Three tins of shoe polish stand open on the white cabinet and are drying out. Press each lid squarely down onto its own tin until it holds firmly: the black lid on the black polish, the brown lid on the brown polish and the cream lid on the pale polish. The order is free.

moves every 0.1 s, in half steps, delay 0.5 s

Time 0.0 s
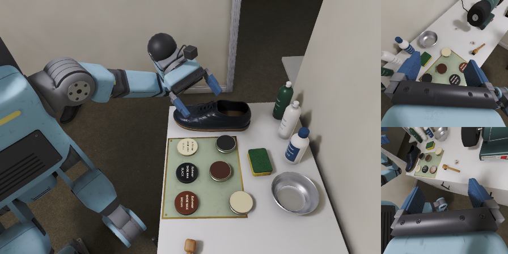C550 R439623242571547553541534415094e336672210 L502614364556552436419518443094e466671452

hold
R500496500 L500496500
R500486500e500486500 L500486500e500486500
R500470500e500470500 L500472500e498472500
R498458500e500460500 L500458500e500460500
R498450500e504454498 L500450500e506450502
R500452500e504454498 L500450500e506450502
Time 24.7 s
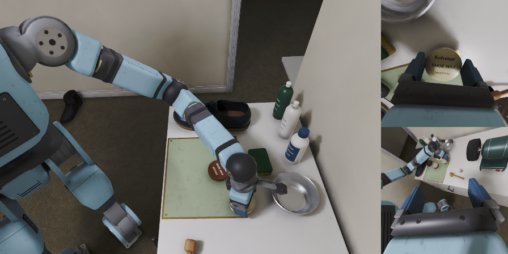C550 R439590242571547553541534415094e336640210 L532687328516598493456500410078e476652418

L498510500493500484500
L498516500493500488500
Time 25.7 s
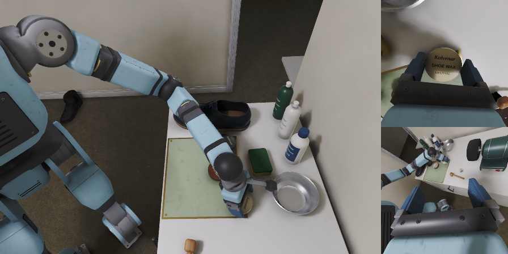C550 R438590242571546553541534415094e336640210 L530689329529595486456501410078e472653424

L500476500
L500478500
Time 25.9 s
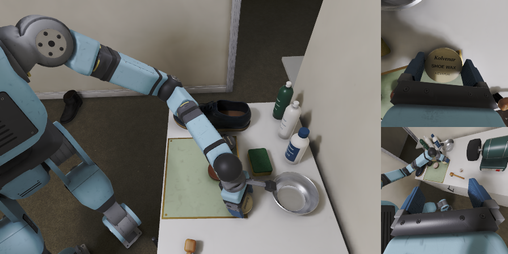C550 R438590242571547553541534415094e336640210 L530691329529595486456500410079e471653424

hold
hold
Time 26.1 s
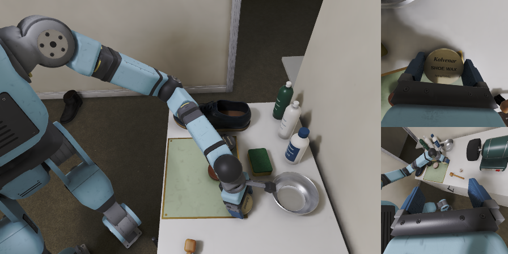C550 R438590242571547553541534415094e336640210 L530692329529595486456500410078e471654424

hold
hold
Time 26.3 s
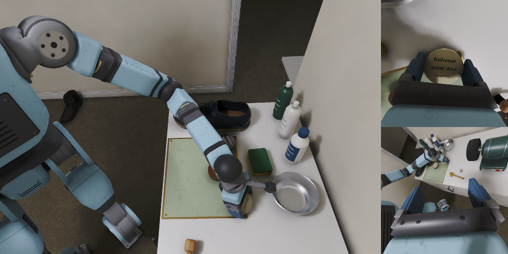C550 R439590242571547553541534415094e336640210 L530691329528595486456500410078e471654424

hold
L500504500
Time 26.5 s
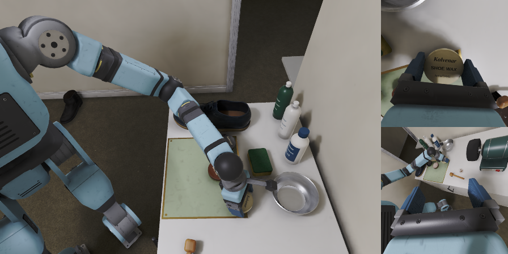C550 R439590242571547553541534415094e336640210 L530688329528595486456500410078e472653424

L500512500
L500516500
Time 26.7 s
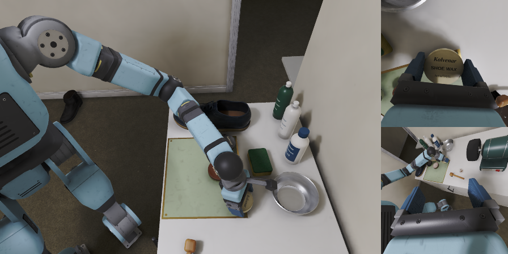C550 R439590242571547553541534415094e336640210 L530688329528595487456500410078e472653424

L500514500
L500508500
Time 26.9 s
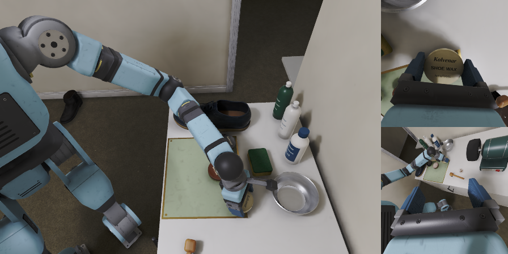C550 R439590242571547553541534415094e336640210 L530688329528595487456500410078e472653424

L500504500500500500510
L500502500
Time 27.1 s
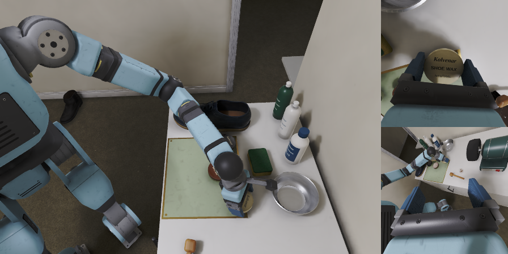C550 R439590242571547553541534415094e336640210 L530689329528595486456500410078e471653424

hold
hold
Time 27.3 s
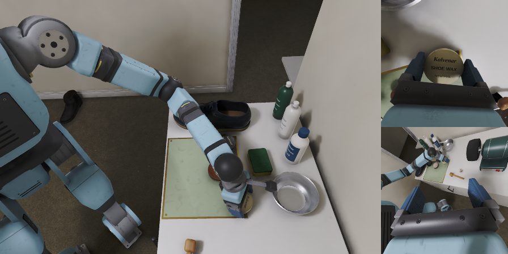C550 R439590242571547553541534415094e336640210 L530691329528595487456500410078e471654424

hold
hold
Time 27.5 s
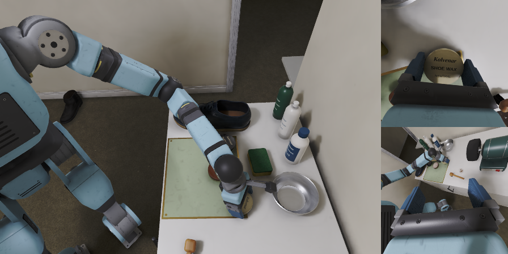C550 R439590242571547553541534415094e336640210 L530691329528595487456500410078e471654424

L496472502500500498500
L492442504498500494506
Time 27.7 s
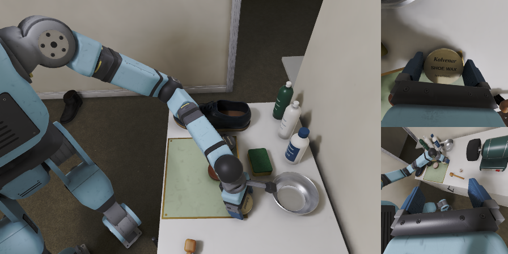C550 R439590242571547553541534415094e336640210 L530692329528595487456500410088e471654424

L486422507496500492500
L479414511496500492500
L469412514496500492500e504480528
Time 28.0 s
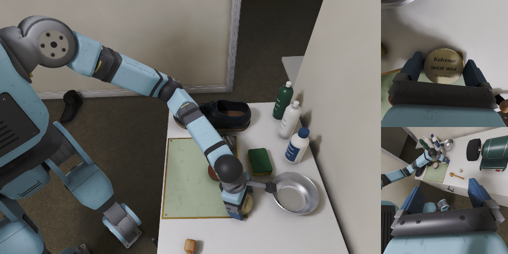C550 R439590242571547553541534415094e336640210 L530692329528595487456500410088e471654424

L463416518498500492500e502482528
L467434516498500494500
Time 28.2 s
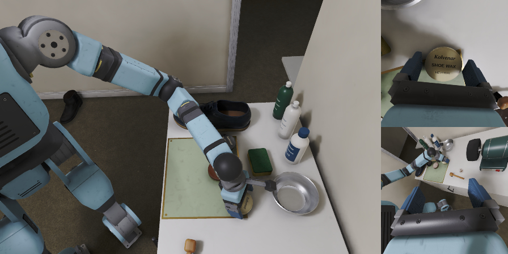C550 R439590242571547553541534415094e336640210 L529685330530594486456500410088e472652426

L475456514498500494500
L486478507
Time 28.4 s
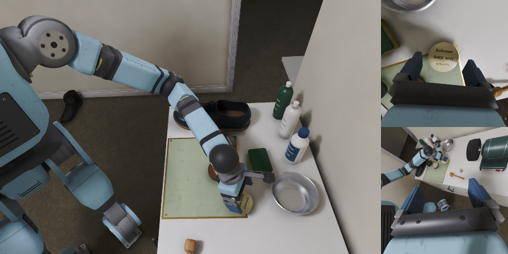C550 R439590242571547553541534415094e336640210 L527676331533593484456500410094e473649429

hold
hold
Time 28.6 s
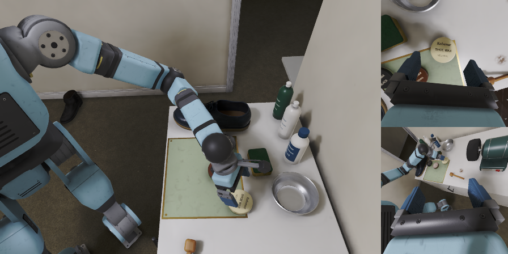C550 R439590242571547553541534415094e336640210 L523666333536592483456500410094e473647432

hold
hold
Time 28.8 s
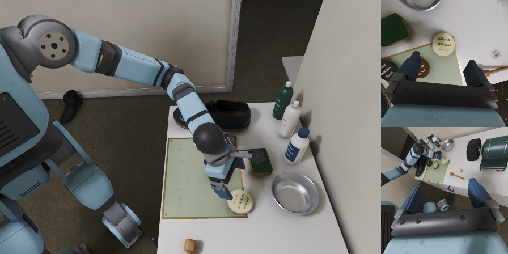C550 R439590242571547553541534415094e336640210 L520661334538591482456500410094e473646434

hold
hold
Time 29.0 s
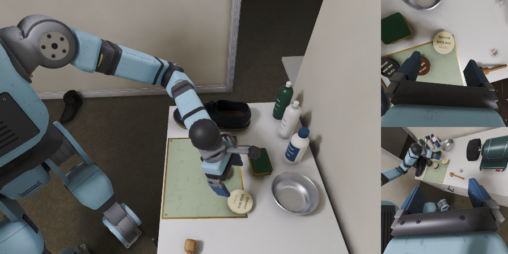C550 R439590242571547553541534415094e336640210 L519660335538591482456501410094e473646435

hold
hold
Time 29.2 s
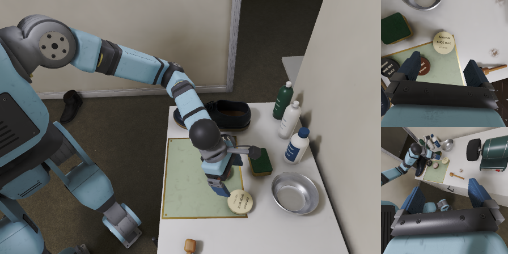C550 R439590242571547553541534415094e336640210 L519660334538591482456501410094e473646435

hold
hold
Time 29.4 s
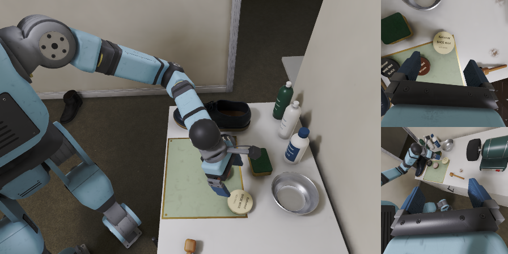C550 R439590242571547553541534415094e336640210 L519660335538591482456501410094e473646435

hold
hold
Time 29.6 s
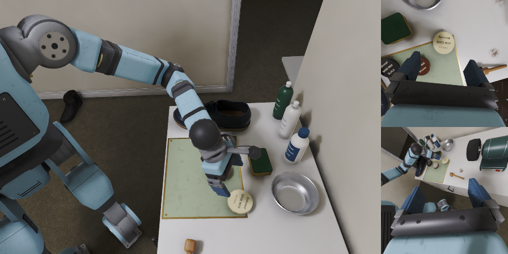C550 R439590242571547553541534415094e336640210 L519660334538591482456501410094e473646435

hold
hold
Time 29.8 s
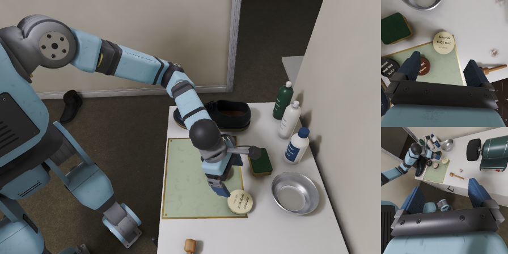C550 R439590242571547553541534415094e336640210 L519660334538591482456501410094e473646435

done
